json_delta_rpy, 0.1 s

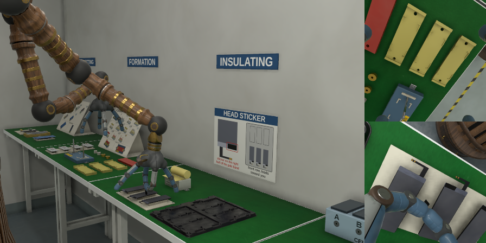R 573 -138 52, -16 4 -99, -1 100 5, 0, tips 0 -8 162, 132 0 169, 0 8 162, -132 0 168. L 479 471 222, 0 0 -100, 0 -100 0, 195, tips 0 110 179, 110 0 179, 0 -110 179, -110 0 179. Camera 168 -1693 591, 34 93 -15, 94 -34 0

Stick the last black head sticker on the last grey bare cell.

{"right": {"position": {"x": -3.5, "y": -2.5, "z": -0.9}, "rotation": {"roll": -0.1, "pitch": 0.0, "yaw": 4.0}}}
